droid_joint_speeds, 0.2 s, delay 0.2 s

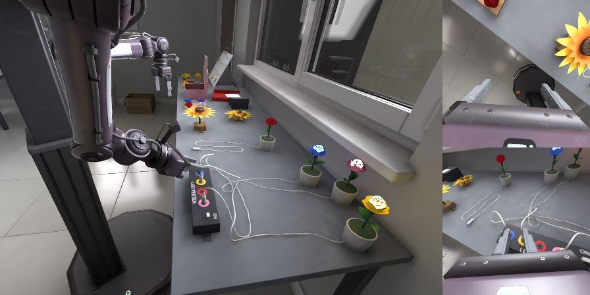R joints -40 54 -58 97 62 0 53, 182 -299 98, 82 0 -58, -5 -99 -9, 26. L joints -16 0 3 112 7 -96 -9, 365 249 168, 0 0 -100, 0 -100 0, 110. Torso joints 903. Base. Camera -102 -720 456, 58 64 -50, 76 -65 5

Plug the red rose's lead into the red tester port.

[0.21, 0.14, 0.22, 0.63, -0.63, -1.10, 0.22, 0.76, 0.00, 0.00, 0.00, 0.00, 0.00, 0.00, 0.00, 0.00, 0.000, 0.000, 0.000, 0.00]
